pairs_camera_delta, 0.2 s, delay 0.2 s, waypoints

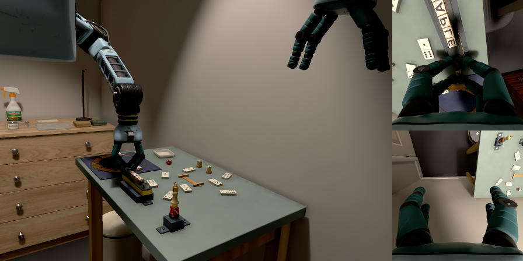R 230 -115 448, -6 98 19, -58 -19 79, 112, tips 19 -66 131, 19 66 131, -19 66 131, -19 -66 131. L -212 110 831, -6 98 20, -94 1 -33, 13, tips 18 15 131, 19 -14 131, -19 -7 128, -19 7 128. Base. Camera 343, 6 -98 -20

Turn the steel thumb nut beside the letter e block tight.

R: position x=+0 y=+0 z=+0 index index_x=+0 index_y=+0 index_z=+0 | L: position x=+14 y=+1 z=+0 rotation rx=-2.7 ry=+41.8 rz=+8.5 grip=-13 thumb thumb_x=+0 thumb_y=-5 thumb_z=-2 index index_x=+0 index_y=+9 index_z=-4 middle middle_x=+0 middle_y=+1 middle_z=+0 ring ring_x=+0 ring_y=-1 ring_z=+0 | base forward=+0 left=+0 turn_left=+0.1
